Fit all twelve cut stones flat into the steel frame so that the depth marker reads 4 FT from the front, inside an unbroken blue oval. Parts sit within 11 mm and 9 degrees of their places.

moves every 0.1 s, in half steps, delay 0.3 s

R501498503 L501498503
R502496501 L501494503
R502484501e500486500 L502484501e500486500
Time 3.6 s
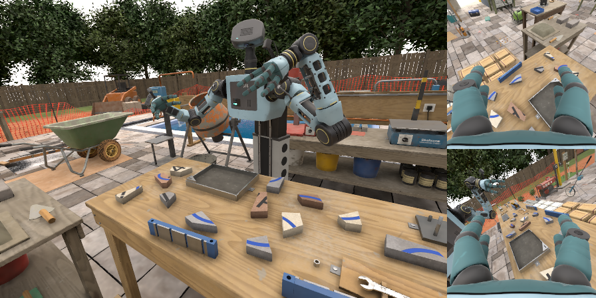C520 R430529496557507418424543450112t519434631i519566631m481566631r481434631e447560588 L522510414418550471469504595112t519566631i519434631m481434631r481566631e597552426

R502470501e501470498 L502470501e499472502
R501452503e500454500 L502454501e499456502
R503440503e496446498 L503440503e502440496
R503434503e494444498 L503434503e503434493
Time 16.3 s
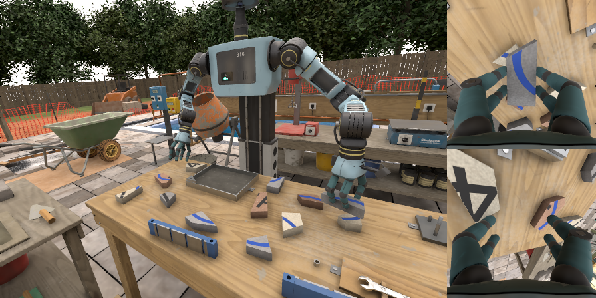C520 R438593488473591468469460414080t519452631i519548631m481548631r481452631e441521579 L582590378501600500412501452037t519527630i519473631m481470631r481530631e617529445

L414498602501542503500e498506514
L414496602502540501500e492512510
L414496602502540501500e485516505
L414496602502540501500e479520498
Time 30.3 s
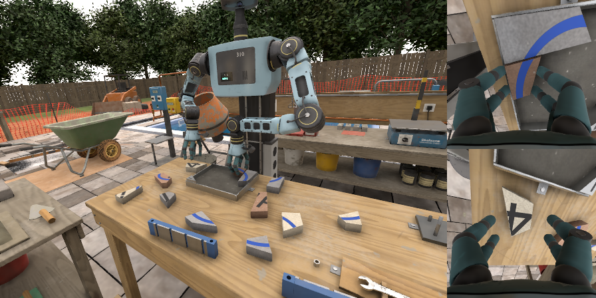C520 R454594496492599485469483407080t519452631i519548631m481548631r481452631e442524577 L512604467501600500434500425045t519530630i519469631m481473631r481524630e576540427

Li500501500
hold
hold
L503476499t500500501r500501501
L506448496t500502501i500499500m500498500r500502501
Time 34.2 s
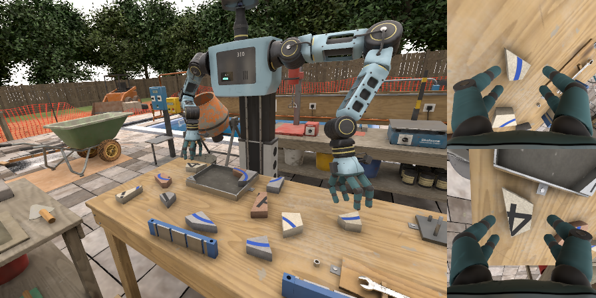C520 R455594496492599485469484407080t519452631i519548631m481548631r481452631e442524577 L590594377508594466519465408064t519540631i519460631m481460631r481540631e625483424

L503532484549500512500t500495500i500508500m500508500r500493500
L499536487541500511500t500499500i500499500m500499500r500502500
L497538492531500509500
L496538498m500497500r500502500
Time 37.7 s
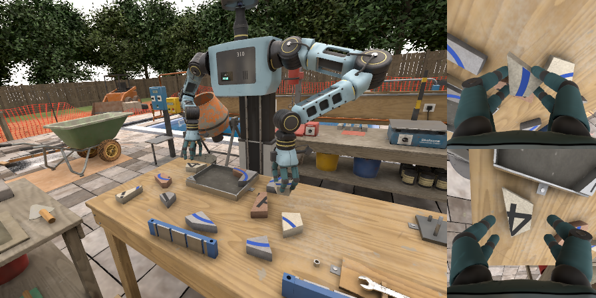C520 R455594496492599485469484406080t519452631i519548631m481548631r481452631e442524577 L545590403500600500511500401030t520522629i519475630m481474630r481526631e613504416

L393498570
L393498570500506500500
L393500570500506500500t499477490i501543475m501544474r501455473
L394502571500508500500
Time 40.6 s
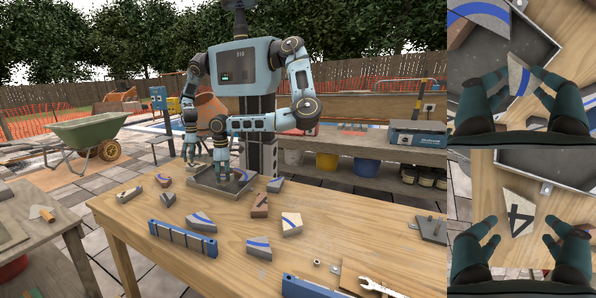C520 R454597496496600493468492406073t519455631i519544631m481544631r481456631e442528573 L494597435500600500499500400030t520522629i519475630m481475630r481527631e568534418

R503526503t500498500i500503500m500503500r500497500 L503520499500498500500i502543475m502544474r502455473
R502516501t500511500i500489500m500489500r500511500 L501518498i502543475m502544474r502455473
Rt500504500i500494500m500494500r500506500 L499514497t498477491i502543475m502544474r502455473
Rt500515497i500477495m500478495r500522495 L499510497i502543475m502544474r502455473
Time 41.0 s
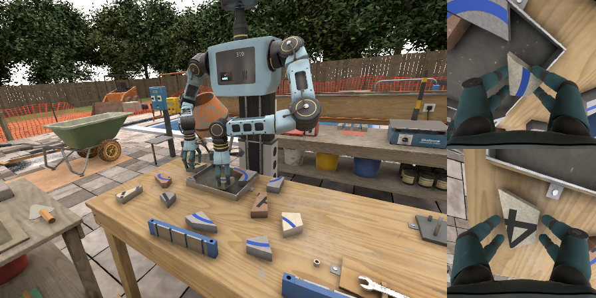C520 R454605495500600501468501405061t519461631i519538631m481538631r481462631e444533568 L494601435500600500499500400030t520522629i519475630m481475630r481527631e568535419

Rt500525493i500460486m500463486r500536486 L500506500i502543475m502544474r502455473
Rt500533488i500451476m500453477r500546477 Li502543475m502544474r502455473
Rm500454478r500545478 L502500501i502543475m502544474r502455473
Ri500452477 L502500501t499482494i502534483m502535483r502463482
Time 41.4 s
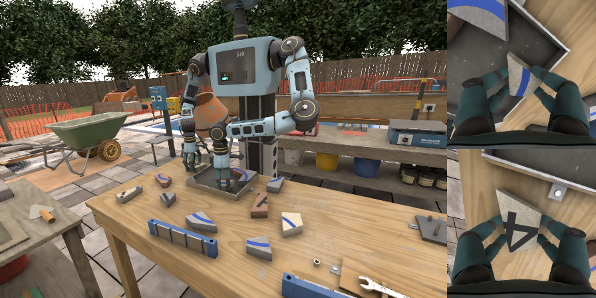C520 R454607495500600501468501405053t519465631i519535631m481533631r481468631e444534568 L494604434500600500500500400030t520522629i519475630m481475630r481527631e568535420

Rt500531489 Lt500494498i501513496m501513496r501486496
Lt500501500i500499500m500499500r500501500
Lt500503500i500497500m500497500r500503500
Lt499504500i500496500m500496500r500504500
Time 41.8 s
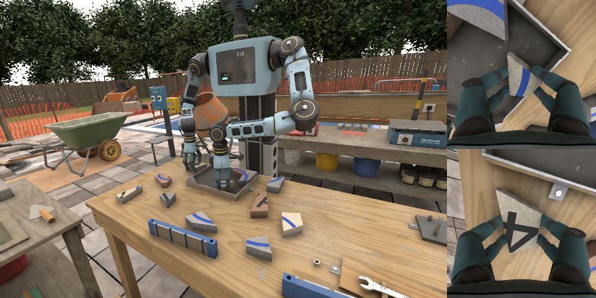C520 R454607495500600500468500405051t519467630i519534631m481532631r481469631e444533568 L494604435500600500500500400031t520523630i519475630m481474630r481527631e567535420

hold
hold
L502500501t500502500i500499500
Lt500503501i500499500
hold
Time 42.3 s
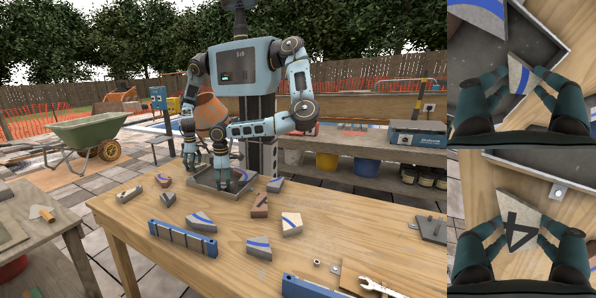C520 R454607495500600500468500405051t519467630i519534631m481532631r481469631e444534568 L494604434500600500500500400040t519527630i519471630m481470631r481531631e567535420

Lt499502501m500499500
Li500499500
Lt500501500
Lt500501500
hold
hold
R502498501
R504498502
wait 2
R502476501 L502474501i500499500
R505454498 L503448497500502500500t500503500i500497500m500497500r500502500
R514428488500490500500 L509422478498506504500e518470468
R530418476500476500500 L519412454494510508500t500505500i500495500m500495500r500504500
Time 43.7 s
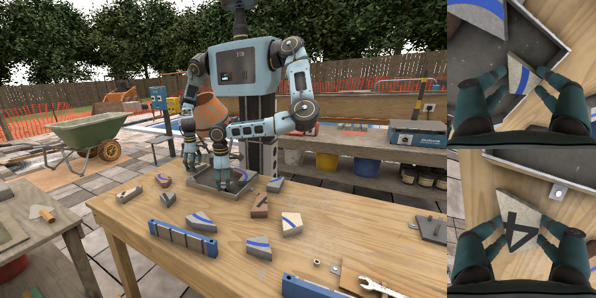C520 R454607495500600500468500405051t519467630i519534631m481532631r481469631e445533568 L494604434500600500500500400046t519531631i519469630m481469631r481532631e567535420

R554426455500456500500 L531422420484518523500r500504500
R574444438500438500500 L543442392469524537500t500504500i500495500m500495500r500505500
R588464424500426500500 L551468374455530544500r500504500
R594478420500422500500 L554484366445530542500t500504500i500495500m500495500r500505500
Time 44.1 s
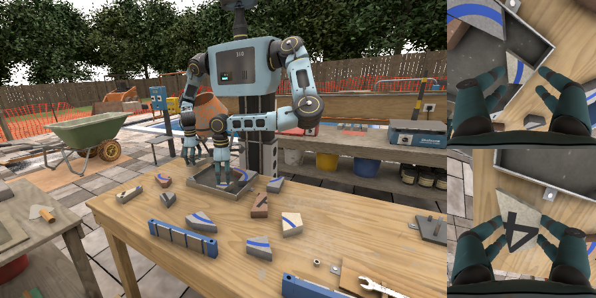C520 R456598493500600500473500404051t519467630i519534631m481532631r481469631e443533568 L495593431498600499498499400052t519534631i519466630m481466631r481533631e570531416

R594490420501422498500 L553494364449530524500
R594494420501420498500 L548496364457528504500t500504500i500496500m500496500r500504500
R592498421499420497500 L547498362466526488500
R592498420499420497500 L546500361471524481500
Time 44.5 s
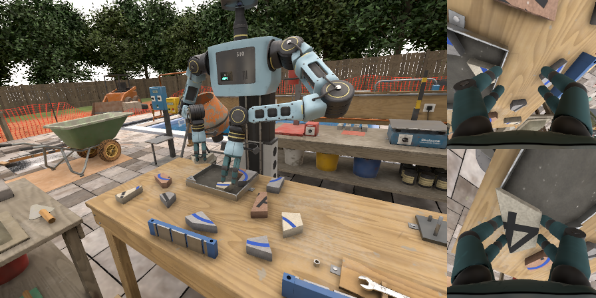C520 R469590482500600501512501401051t519467630i519534631m481532631r481469631e444541553 L502586411474594479485475404060t519538631i519462630m481461631r481538631e590522411

R592500421499422497500 L547504362474524478500
R592502421499422497500 L546508365477522477500
R584508429499428497500 L543516377481520479500e489482485
R574514438499436497500 L535526395484518480500
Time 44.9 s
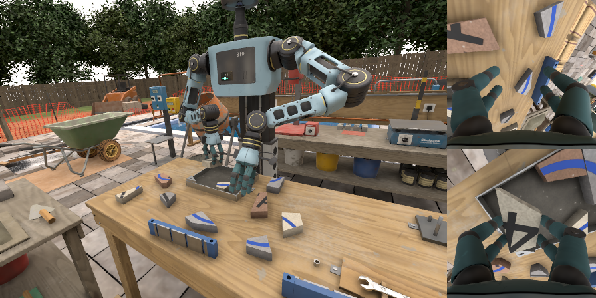C520 R485590468500600501557501418051t519467630i519534631m481532631r481469631e448547533 L510586387471588463469455416067t519542631i519458630m481458631r481542631e599514410

R555520456499454497500 L524536428488514486500
R536522472499470497500 L515538459493508491500
R518516488499484497500 L507528483
R507508499
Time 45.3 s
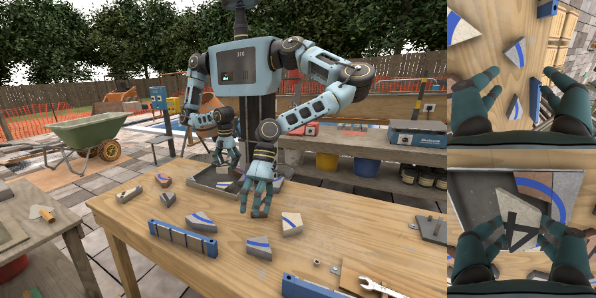C520 R500592455499600501587501450051t519467630i519534631m481532631r481469631e454547515 L517588364476587456453451427068t519542631i519458630m481458631r481542631e598511408

hold
hold
L498498504
hold
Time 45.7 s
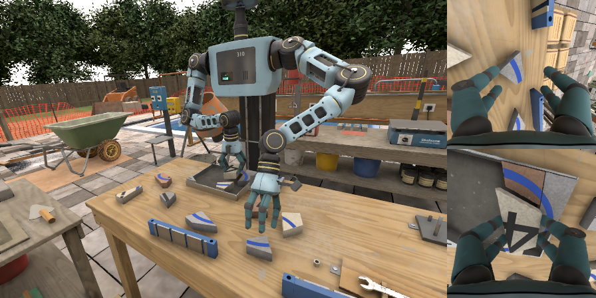C520 R505595451500600501593501463051t519467630i519534631m481532631r481469631e457547510 L520594358478587455449451430068t519542631i519458630m481458631r481542631e596512408

hold
L498498506
R498498504 L496496505
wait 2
L498498504
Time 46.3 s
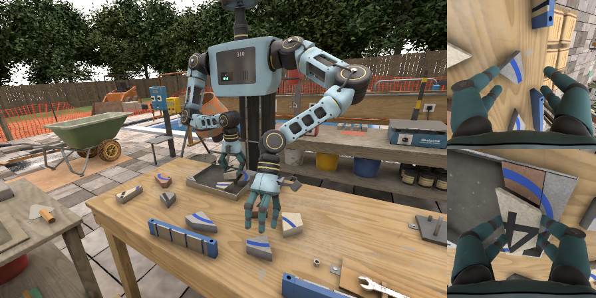C520 R505596451500600501593500463051t519467630i519534631m481532631r481469631e457547510 L519594358478587455449451430068t519542631i519458630m481458631r481542631e596512408

hold
hold
R498502504 L497504497516500492500t500498500i500504500m500504500r500497500
R498508504 L496512490536500482500t500492500i500512500m500511500r500489500
R497514503 L490520483555500473500t500495500i500508500m500508500r500493500
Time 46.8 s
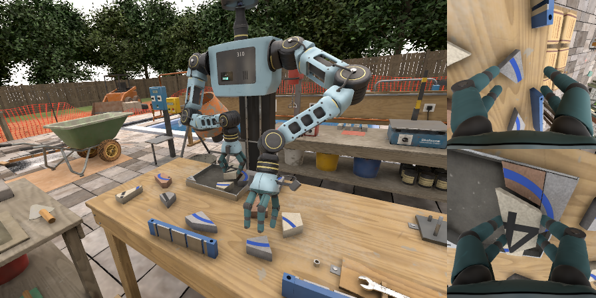C520 R505596451500600501593500463051t519467630i519534631m481532631r481469631e457547510 L519594359478587455449451430068t519542631i519458630m481458631r481542631e595512408

R497516501 L486526481560500471500t500486498i500521497m500521497r500479497
R502514501 L485532485557500474500t500499500i500499500m500499500r500501500
R506512500500502500500 L488538493546500478500i500495501m500496501
R509510499 L494540500530500486500r500508501
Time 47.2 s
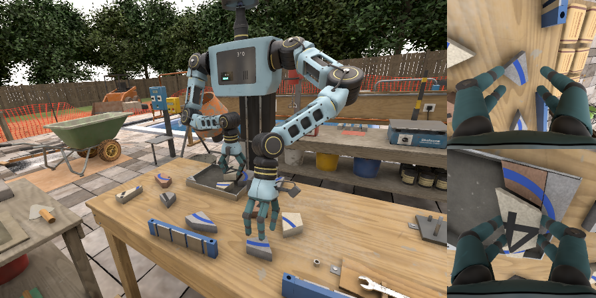C520 R504598451500600501593500463051t519467630i519534631m481532631r481469631e456547510 L519597357488596474445472421053t519536631i519467630m481466631r481534631e589513405

R508510501 L499536502
R504506502 L503530503
R501504503t500524493i500461485m500464485r500535486 L503520503t500494500i500506500m500506500r500494500
Rt500508499i500486498m500487498r500513498 L501510503t500488500i500512500m500512500r500488500
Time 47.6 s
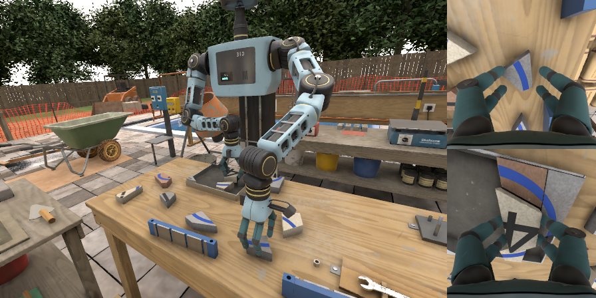C520 R505600450500600501592500462051t519467630i519534631m481532631r481469631e458547510 L517604355499600500443500418054t519535631i519466631m481466631r481534631e568516404

R499500502t500499500i500501500m500501500r500499500 Lt500488500i500512500m500512500r500488500
Rt500497500i500503500m500503500r500497500 Lt500499500i500504499m500504499r500496499
Rt500496500i500504500m500504500r500496500 Lt500493498i500518495m500515495r500482495
Lt500483493i500532487m500529487r500468487
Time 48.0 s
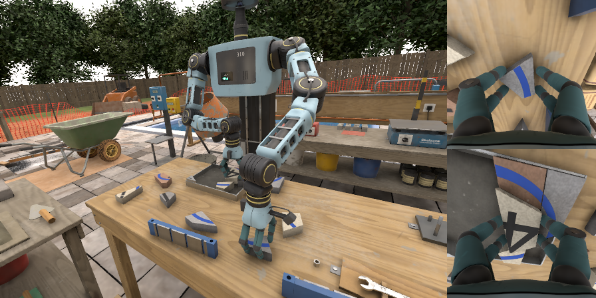C520 R506602450500600501592500462052t519466630i519534631m481532631r481468631e458547510 L517607355500600501443501418042t519528631i519470631m481472631r481530631e564517405

Ri500502500m500504500r500496500 L501498503t500481493i500533486m500530486r500466486
Li500531487m500529487r500466486
Rr500497500 Lt500484494
Rt500500501
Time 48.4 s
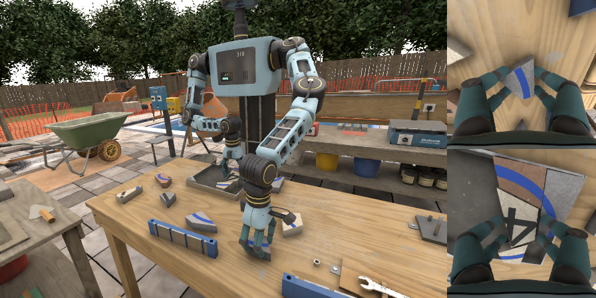C520 R506601450500600501592500462060t519462630i519538631m481536631r481465631e458547510 L517607355500600501443500418034t519524630i519474630m481476630r481528631e563518405

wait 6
R499472502 L501472503
R494446500498498499500t500499500i500501500m500501500r500499500 L500448506500502500500
R466424492490488498500 L497424523500514500500
R437424484478476495500t500498500i500502500m500502500r500498500 L494416545500532500500t500481493i500534484m500533484r500462482
R402440476456464497500 L488426575500554500500t500478491i500538480m500537480r500459478
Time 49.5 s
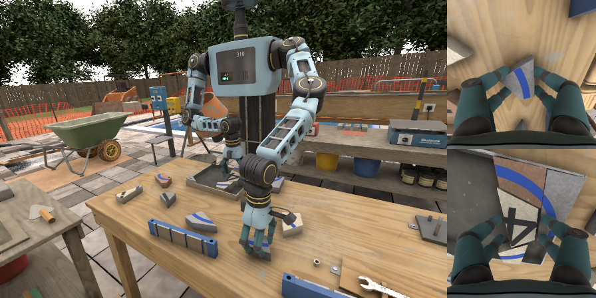C520 R506601450500600501592500462061t519462631i519538631m481538631r481462631e458547510 L517607355500600501443501418033t519524629i519474630m481476630r481528631e564517405

R381460469436456501500t500498500i500502500m500502500r500498500 L483444597500572500500t500475489i500542477m500540476r500455474
R367478466432450513500 L481466613500582500500r500455475
R361488463439448526500t500498500i500502500m500502500r500498500 L483480619502586501500
R357494457458450537500 L483490617502588501500r500456475
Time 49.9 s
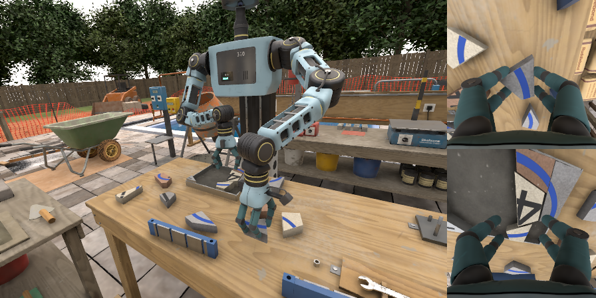C520 R497588447503599490596494473063t519460631i519540631m481540631r481461631e448545512 L516594361500600500431500428033t519523629i519474630m481476630r481527631e575512402

R354498454480452543500 L483498617503588499500
R353504451496454546500 L482500614503588499500
R357508453502454546500 L480500615503588499500
R368518458504458541500 L482498616502586501500
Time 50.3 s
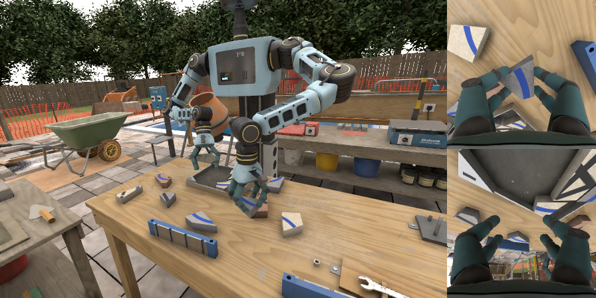C520 R474585440501590456600501504067t519458631i519541631m481541631r481459631e429536526 L513590380500600499405500469032t519523629i519474630m481476630r481527630e582510403

R387528465504464536500 L481496618502586501500
R421538477503476525500 L481498618502586501500
R453540487502486516500 L482498616502586501500
R481530494 L482498614500586500500
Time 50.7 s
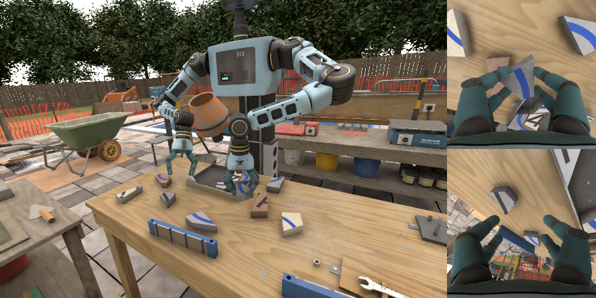C520 R449587431490588454591527531068t519458631i519542631m481542631r481459631e420527524 L510590399500600500402500520032t519523629i519474630m481477630r481527630e582511403

L483498612500586500500e452508500
L482498614500586500500e445508501
L482498614502586501500e438510504
L482498614502586501500
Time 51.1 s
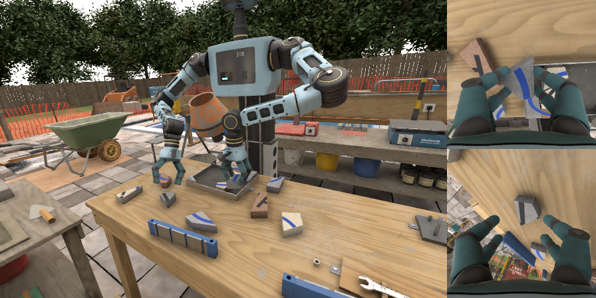C520 R438594427485587454583536542068t519458631i519542631m481542631r481459631e419526522 L506590419500600500425500566032t519523629i519474630m481477630r481527630e578513403

L484498615502586501500
L484498615500586500500
L482498614500584500500
L482500614500584500500
